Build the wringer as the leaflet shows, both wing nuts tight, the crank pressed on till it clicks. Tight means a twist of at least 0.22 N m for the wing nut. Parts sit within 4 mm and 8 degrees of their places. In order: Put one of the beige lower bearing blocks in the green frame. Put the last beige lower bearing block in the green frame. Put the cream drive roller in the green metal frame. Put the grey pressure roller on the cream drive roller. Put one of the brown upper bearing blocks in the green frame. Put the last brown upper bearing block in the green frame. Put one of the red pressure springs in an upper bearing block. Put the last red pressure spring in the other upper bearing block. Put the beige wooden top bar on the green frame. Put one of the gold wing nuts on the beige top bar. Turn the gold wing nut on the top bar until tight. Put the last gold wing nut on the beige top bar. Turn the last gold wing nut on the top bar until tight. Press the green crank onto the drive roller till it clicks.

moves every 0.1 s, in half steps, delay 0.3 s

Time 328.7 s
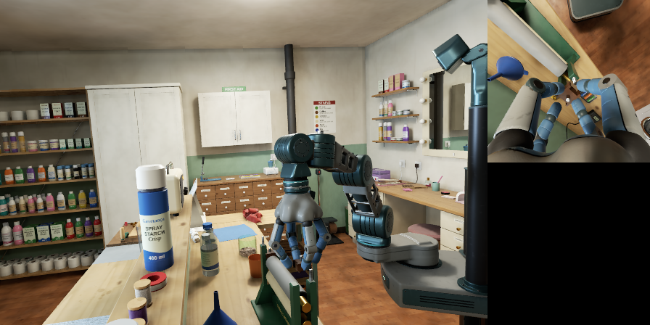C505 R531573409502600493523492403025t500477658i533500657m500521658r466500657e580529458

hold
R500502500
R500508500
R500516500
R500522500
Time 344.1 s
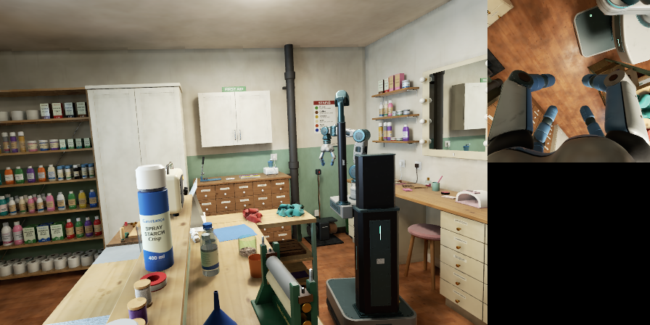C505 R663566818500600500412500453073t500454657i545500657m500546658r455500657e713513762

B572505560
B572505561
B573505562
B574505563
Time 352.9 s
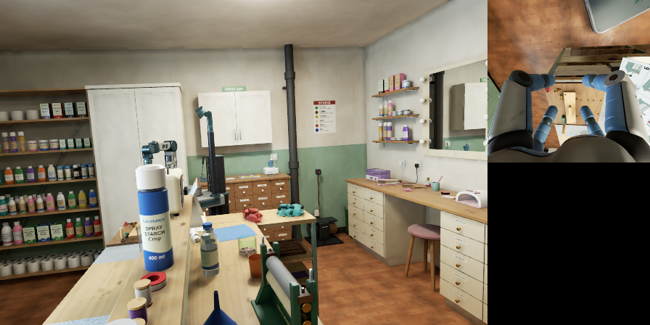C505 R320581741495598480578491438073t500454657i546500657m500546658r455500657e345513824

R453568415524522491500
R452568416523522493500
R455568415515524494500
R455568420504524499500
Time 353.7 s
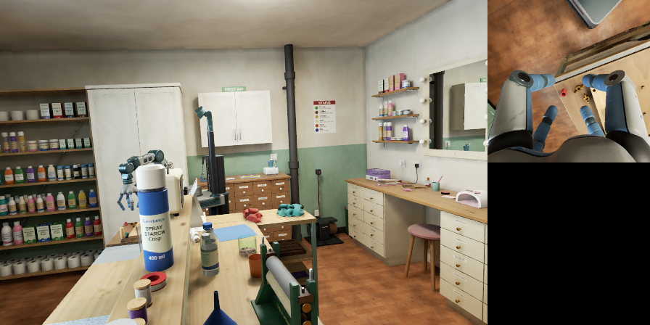C505 R300609708501600501553501415073t500454657i546500657m500546658r455500657e330528773

R492510487
hold
R500500500499500502500
hold
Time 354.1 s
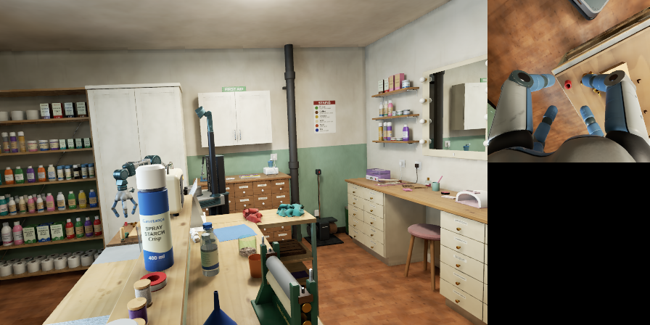C505 R295616699501600501546500411073t500454657i546500657m500546658r455500657e327537762

hold
R498502499t500505501i495500501m500494500r506500500
R499504497t500511501i489500501m500488500r512500500
R501508498t500512500i489500500m500488500r512500500
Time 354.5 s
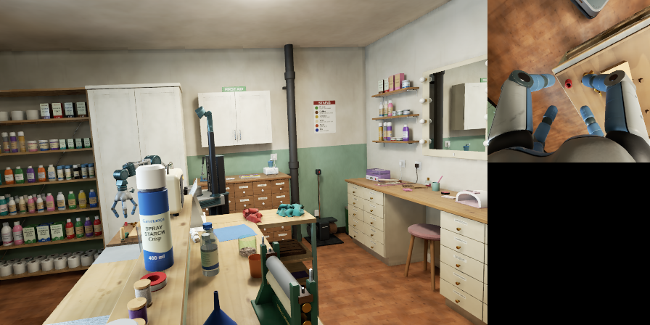C505 R295616699500600500546500411073t500454657i546500657m500546658r455500657e327538762

R500512500t500513500i488500500m500488500r512500500
R499514502t500506500i494500500m500495500r505500500
R500514500t500504498i493500498m500494498r506500498
R501514498t500505500i495500500m500495500r505500500
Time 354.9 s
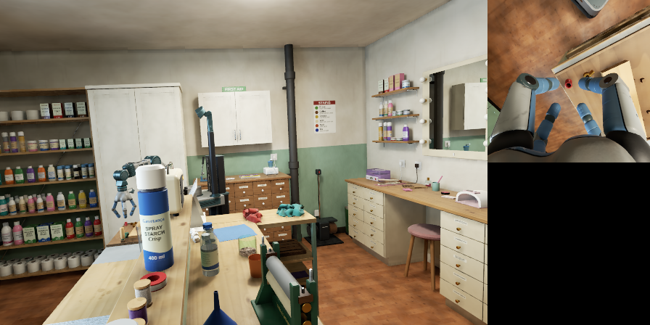C505 R295617699500600500546500411051t500465658i536500658m500535658r466500658e327538762

R500516500i495500500
R500518500m500497501
R500522500t500503499i495500499m500495499r505500499
R500526500t500500499i499500500m500499500r501500500
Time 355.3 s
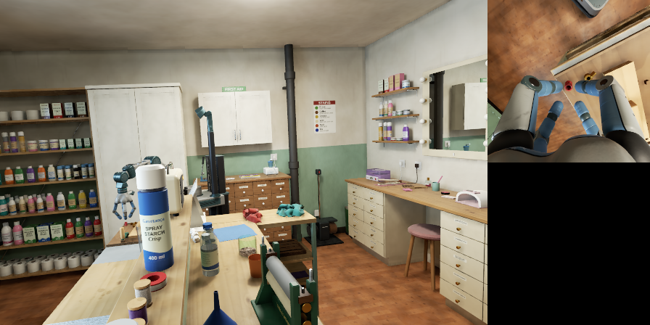C505 R295620698500600500546500411036t500473657i528500657m500528657r473500657e327539761

R500528500t500499500
R499524502
R499520502
R500514500
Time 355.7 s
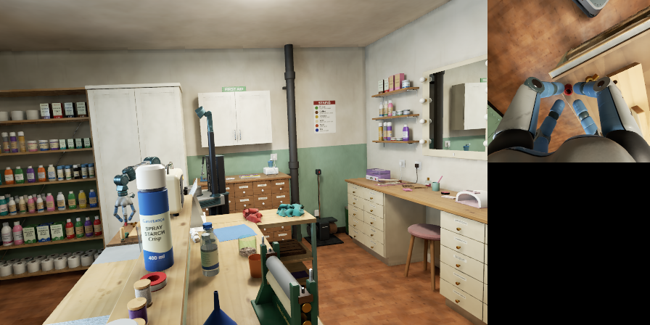C505 R295626699500600500546500411030t500475657i525500657m500525657r476500657e326540761

R498508499e494510504
R500504500e496506505
hold
R501500498498500499500
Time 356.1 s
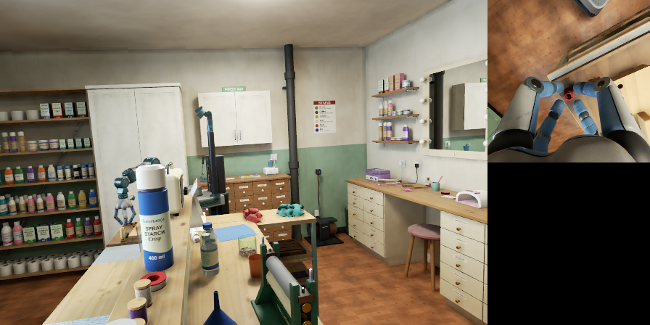C505 R295629698500600500546500411032t500474658i525500657m500525657r475500657e326542760

hold
hold
hold
hold
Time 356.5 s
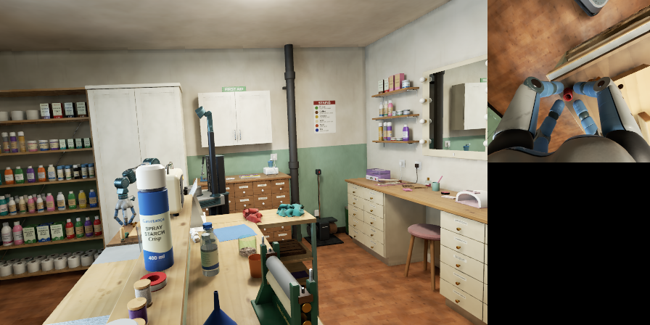C505 R295630698500600500546500411032t500474658i525500657m500525657r475500657e325542760

Rt500503501i502500500m500498501r498500500
hold
Rt500504501i502500500r498500500
Rt500505499i502500499m500497500r498500499
Rt500505499i502500499r498500499
Ri502500499r498500499
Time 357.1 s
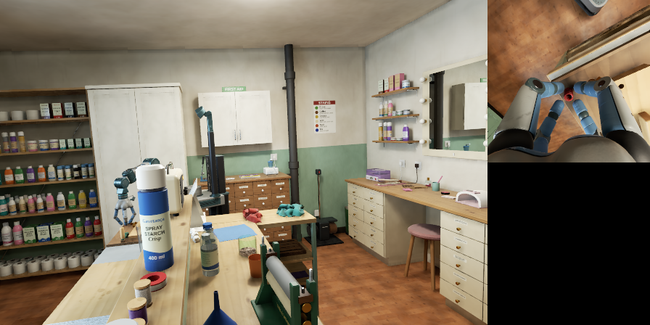C505 R295630698500600499546499411029t500476658i526500657m500524658r474500657e325542761

Ri503500500m500497500r497500500
Ri504500500r496500500
Ri504500500r496500500
Ri504500500m500497500r496500500
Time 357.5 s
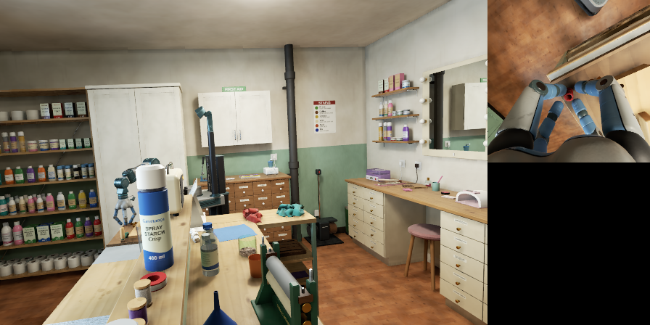C505 R295630698500600499546499411021t500481658i528500656m500522658r472500656e325542761

Ri505500501r496500501
Ri505500501m500497500r495500501
Ri505500501m500497500r495500501
Ri504500500m500496499
